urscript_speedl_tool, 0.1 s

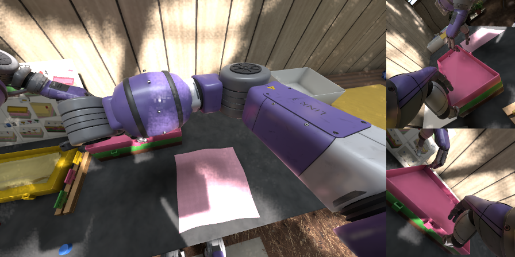R -171 351 265, 23 97 11, -26 -5 97, 40, tips 15 19 124, 21 74 125, 4 74 125, -13 74 122. L -394 348 347, 1 100 5, -97 2 -25, 40, tips 15 -19 124, 21 -74 125, 4 -74 125, -12 -75 121. Base. Camera 481, 0 78 63, 100 0 0

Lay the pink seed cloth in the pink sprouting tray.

speedl(in_tool([0.000, 0.000, 0.000, 0.00, 0.00, 0.00]), a=5) # right
rq_move(150) # right
set_thumb([0.000, 0.000, 0.000]) # right
set_index([0.000, 0.000, 0.000]) # right
set_middle([0.000, 0.000, 0.000]) # right
set_ring([0.000, 0.000, 0.000]) # right
speedl(in_tool([0.000, 0.000, 0.000, 0.00, 0.00, 0.00]), a=5) # left
rq_move(150) # left
set_thumb([0.000, 0.000, 0.000]) # left
set_index([0.000, 0.000, 0.000]) # left
set_middle([0.000, 0.000, 0.000]) # left
set_ring([0.000, 0.000, 0.000]) # left
set_base([-0.008, -0.003, 0.00])
